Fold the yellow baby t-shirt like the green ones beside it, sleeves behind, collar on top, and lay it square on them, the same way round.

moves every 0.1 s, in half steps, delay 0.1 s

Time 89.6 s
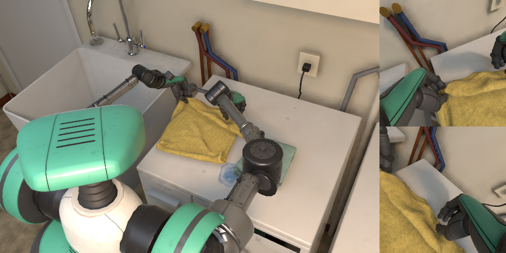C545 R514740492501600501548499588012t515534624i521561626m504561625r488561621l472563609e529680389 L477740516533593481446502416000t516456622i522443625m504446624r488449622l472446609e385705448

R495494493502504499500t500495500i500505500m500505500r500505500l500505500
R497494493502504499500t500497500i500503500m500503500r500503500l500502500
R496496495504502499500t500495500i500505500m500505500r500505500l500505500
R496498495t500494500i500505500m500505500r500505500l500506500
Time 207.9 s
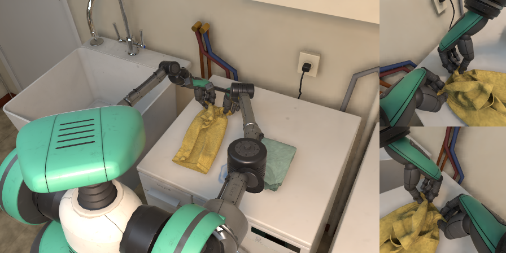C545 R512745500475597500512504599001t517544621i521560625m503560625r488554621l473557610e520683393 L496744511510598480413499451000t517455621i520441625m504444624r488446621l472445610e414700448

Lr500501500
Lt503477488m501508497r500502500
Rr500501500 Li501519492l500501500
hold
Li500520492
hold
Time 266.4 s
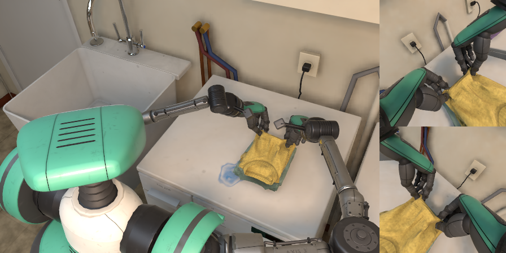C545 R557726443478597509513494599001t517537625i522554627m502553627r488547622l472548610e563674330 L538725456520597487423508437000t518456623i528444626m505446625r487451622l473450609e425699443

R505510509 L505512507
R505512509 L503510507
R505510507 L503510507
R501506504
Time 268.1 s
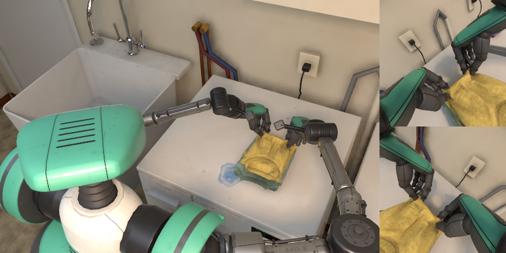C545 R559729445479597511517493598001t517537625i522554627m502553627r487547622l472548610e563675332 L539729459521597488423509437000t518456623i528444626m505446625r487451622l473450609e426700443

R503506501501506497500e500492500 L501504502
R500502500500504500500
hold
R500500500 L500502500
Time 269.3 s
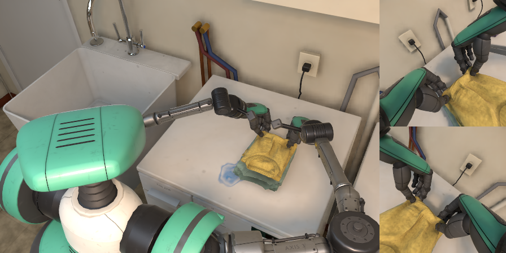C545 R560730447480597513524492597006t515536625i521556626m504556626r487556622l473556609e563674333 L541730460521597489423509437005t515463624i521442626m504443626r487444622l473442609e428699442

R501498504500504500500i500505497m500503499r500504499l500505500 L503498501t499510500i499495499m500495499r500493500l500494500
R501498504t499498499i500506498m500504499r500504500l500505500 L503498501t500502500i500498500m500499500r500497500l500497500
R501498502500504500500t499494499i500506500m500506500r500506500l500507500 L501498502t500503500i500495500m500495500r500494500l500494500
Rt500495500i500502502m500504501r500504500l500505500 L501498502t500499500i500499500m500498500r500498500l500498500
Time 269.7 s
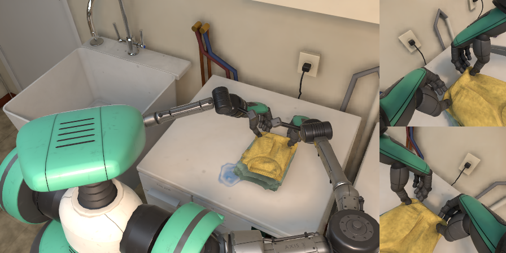C545 R560730448480597513527492596013t515534623i521563623m504561624r487561622l473562609e563674334 L541730461521597489423509437016t515469625i521438625m504439625r487438621l472437609e428699442

R500494500t500494501i500503502m500505501r500505500l500506500 L500496500t500503500i500496500m500495500r500495500l500495500
R500490500500502500500r500504500 L499492498t500501500i500499500m500499500r500499500l500499500
R502486499t500496501i500503500m500503500r500504500l500504500 L497486499t500504500i500496500m500496500r500496500l500496500
R501482497t500499500i500501500m500501500r500501500l500501500 L496480501t500501500i500499500m500499500r500500501l500499500
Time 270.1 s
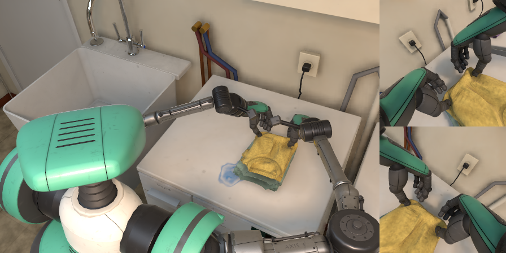C545 R560729448481597513528492596022t514528624i521566625m504566625r487566622l473568609e563673334 L541729461521597489423509437020t515471624i521436625m504435625r487435621l472433609e428699442

R501476497t501497500i500503500m500503500r500503500l500503500 L496476501t500504500i500496500m500496500r500496500l500496500
R501472497t501500500i500500501m500501500r500501500l500501500 L496472501t500501500i500499500m500499500r500499500l500499500
R503472497t500496500i500503500m500504500r500504500l500504500 L496472501t500504500i500496500m500496500r500496500l500496500
R502474495t500499500i500500499m501500500r500501500l500501500 L494472500t500501500i500499500m500499500r500499500l500499500
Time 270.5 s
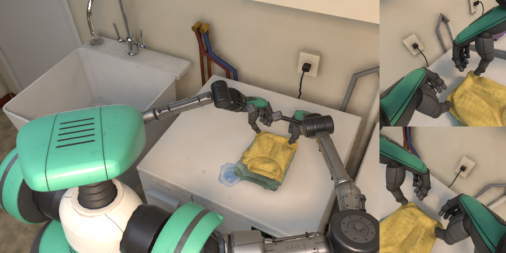C545 R561723447481597513528492596027t515526624i521568626m504568625r487569622l473571609e563672333 L540723461521597489423509437027t515474624i521432625m504432625r487431622l472430609e428696443

R502474495t500496500i500504499m500504500r500504500l500504500 L492476501t500504500i500496500m500496500r500496500l500496500
R504476494497502499500t500499500i500501500m499500500r501500500l500501500 L492476501501498502500t501501500i500499500m500499500r500499500l500499500
R505476492497504497500t500495500i500505500m500504500r500504500l500504500 L490478502500496506500t501505500i500495500m500496500r500496500l500495500
R506478487496504495500t500499500i500501500m500501500r500501500l500501500 L486476501500496506500t500501500i500499500m500499500r500499500l500499500
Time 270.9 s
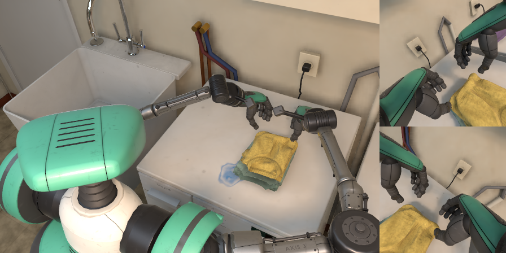C545 R562719446482597513529493595032t515523624i521570625m504570625r488571622l472573609e563671332 L539718461520597489423509436032t515477624i521430625m504429625r487429622l472427609e428695444

R508478482497504497500t500495500i500505500m500505500r500505500l500504500 L482478498500496506500t500505500i500495500m500496500r500495500l500495500
R510476481495504498500t500499500i500501500m500501500r500501500l500501500 L478478500t500501500i500500501m500499500r500499500l501500500
R509476479495502498500t500495500i500505500m500505500r500504500l500505500 L474478499501498504500t500505500i500496500m500495500r500495500l500496500
R509478475497502497500t500499500i500500501m500501500r499500500l500501500 L472476500502496506500t500501500i500501500m500499500r500500499l501500500
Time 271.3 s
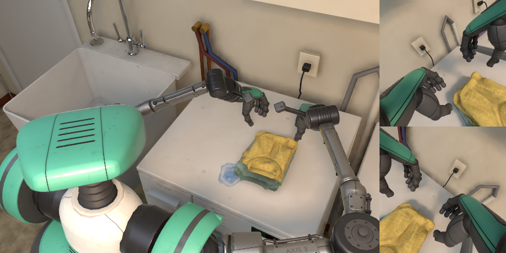C545 R564713442485598510532495595040t515519624i521574625m504574625r488575622l472577609e563669329 L534713461517598490425506434040t515480624i521426626m504426625r487425622l473423609e426692446

R511478472497504497500t500495500i500505500m500505500r500505500l500505500 L470476499502496506500t500505500i500495500m500495500r500496500l500495500
R512476470497504497500t500499500i499500500m501500500r500501500l500499500 L467476498500496506500t500501500i500499500m500501500r501500500l500499500e482486514
R513476467495504498500t500495500i500505500m500505500r500505500l500504500 L463478497500496506500t500505500i500494500m500495500r500495500l500495500
R515476466495504498500t501500500i500501500m500499500r500500499l500501500 L461478500500496506500t501500500i501500500m501500500r500499500l500499500
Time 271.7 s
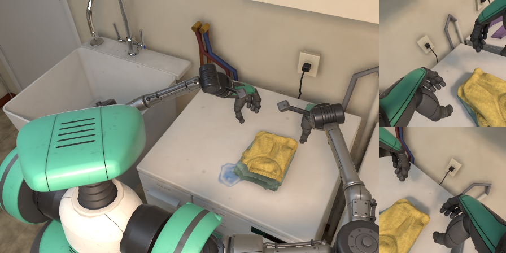C545 R566709437487599508534497594046t515516624i521577625m504577625r487578622l472579609e563668325 L528709461513599491427504432046t515484624i521423625m504423625r488423622l473420609e423691447

R516478464497502497500t500495500i500505500m500505500r500505500l500505500 L461478498t500505500i500495500m500495500r500495500l500495500
R515478462497502497500t500499500i501500500m499500500r500501500l500502500 L458478497500498504500t500501500i500501500m499500500r499500500l500499500
R516476459495504498500t500495500i500505500m500506500r500505500l500505500 L454478499500496506500t500505500i500495500m500495500r500495500l500496500
R518476459495504498500t500496500m500504500 L454476499502496506500t500504500i500496500m500496500l500497500
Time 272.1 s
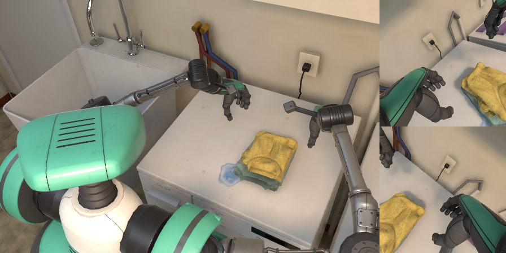C545 R570704429489599506536498593052t515513624i521580625m504580625r487581622l472584609e562667319 L519704461510599492428502431052t515487624i521420625m504420625r487419622l472416609e418689450

R514484469r500503500 L465482499501498504500
R505492485
hold
hold
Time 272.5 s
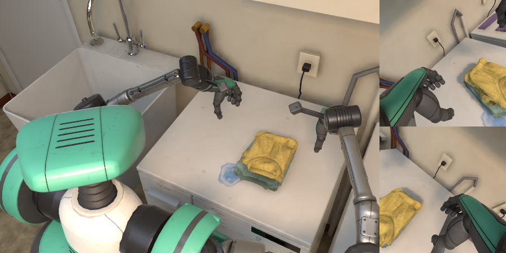C545 R572701423490599504537500593060t515509624i521584625m504584625r487585621l472587609e562667315 L513701461508599493429501429060t515490624i521416625m504416625r488415622l472413609e414689451

L500500500
Lt506497501i500495500m500499500
Lt533479498i501484498m500489501r500494500l500499500
Lt552455485i503459487m500467500r499480499l498494498
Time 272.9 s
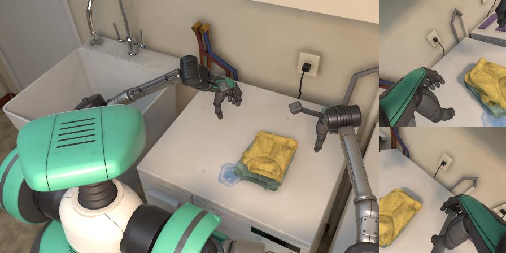C545 R572701423490599504537500593060t515509624i521584625m504584625r487585621l472587609e562667315 L513701461508599493429501429060t525486626i521410625m504413626r488414622l472413609e414688451

Lt548435466i505451476m500446488r497459491l492479489
Lt514429455i504462476m500447477r496455483l490471482
Lt490447463m500471483r497468483l491473480
Lt482470479i501492492m500489491l495486488
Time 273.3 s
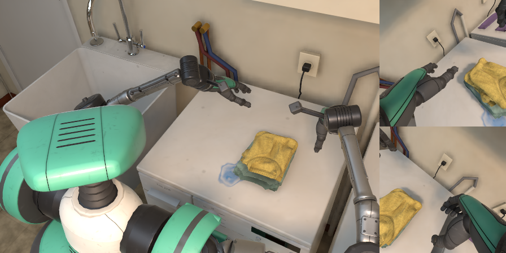C545 R572701424490599504537500593060t515509624i521584625m504584625r487585621l472587609e562667315 L513701461508599493429500429036t568408582i526360601m504353609r484366607l462384593e414688451

Lt492491493m501494494r499490491l498494494
Lt494497499m501494494r499493493l499497496
L486512497502508499500
L463530493507520495500
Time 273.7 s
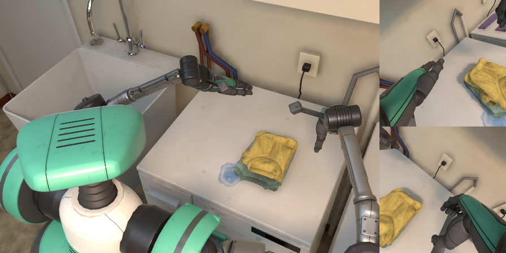C545 R573701423490599504537500593060t515509624i521584625m504584625r487585621l472587609e562667315 L512702460508599493428501431030t556397575i526357597m505347602r483356598l460378586e412689452

L450540492508528493500t499499499
L447542491508530493500
L451542491508530493500e420526499
L456542491508530493500
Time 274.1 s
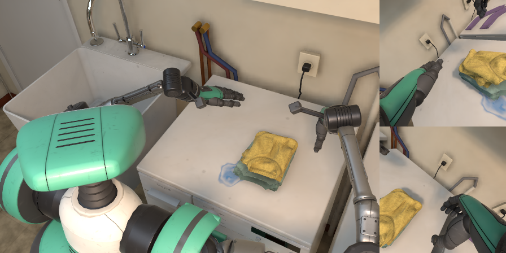C545 R572701424490599504537500593060t515509624i521584625m504584625r487585621l472587609e562667315 L502711459512599498415509448030t555396574i526357597m505347602r483356598l460377585e396697452

L460540492508530493500
L464538495510530492500
L468538495510530492500
L474536495507530491500
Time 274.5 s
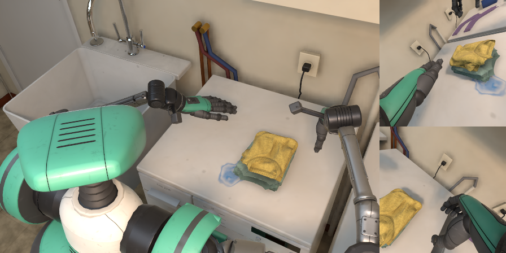C545 R572701423490599504537500593060t515509624i521584625m504584625r487585621l472587609e562667315 L494720457518598501406517470030t555396574i526357597m505347602r483356598l460377585e381701449

L481536497507530491500
L487534499508530493500
L494534500506528493500
L498534501502528493500
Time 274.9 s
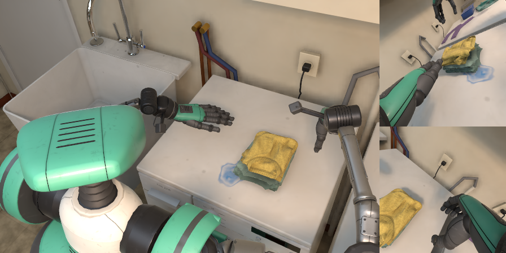C545 R572701423490599504537500593060t515509624i521584625m504584625r487585621l472587609e562667315 L491726457523597502403523490030t555396574i526357597m505347602r483356598l460377585e375702447

L501534502497526493500
L504532505497524493500
L507530506499526492500
L507532506499526492500
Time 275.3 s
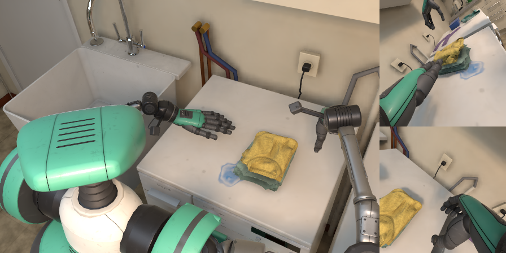C545 R572701424490599504537500593060t515509624i521584625m504584625r487585621l472587609e562667315 L492734457529596495405530511030t555396574i526357597m505347602r483356598l460377585e375706445

L507530506499526492500
L508528503499526492500
L508526505499524492500
L508524505499524492500
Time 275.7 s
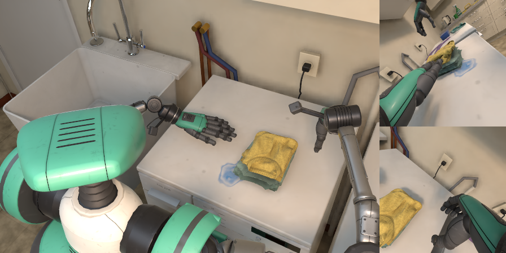C545 R572701424490599504537500593060t515509624i521584625m504584625r487585621l472587609e562667315 L494740458533594489410535526030t555396574i526357597m505347602r483356598l460377585e378709444

L508520503499526492500
L507516502499526492500
L506512498498520494500
L507508497
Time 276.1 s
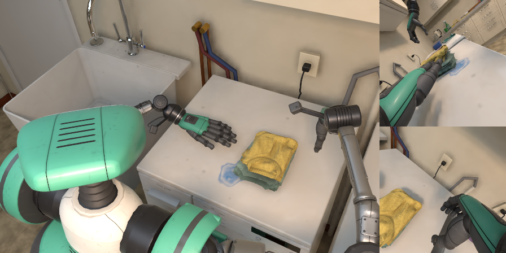C545 R572701424490599504537500593060t515509624i521584625m504584625r487585621l472587609e562667315 L496744458536591481419541542030t555396574i526357597m505347602r483356598l460377585e386713443

L509506496e508496503
L510506492
L512504491
L513504489
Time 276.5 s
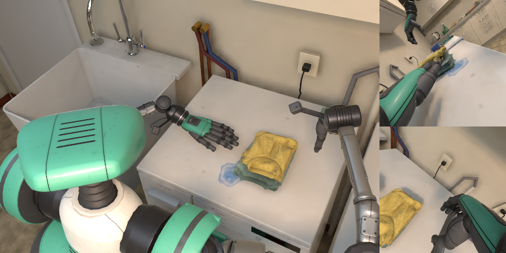C545 R572701423490599504537500593060t515509624i521584625m504584625r487585621l472587609e562667315 L498746456536591480419541543030t555396574i526357597m505347602r483356598l460377585e388713444

L510502492
hold
hold
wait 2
L501504497
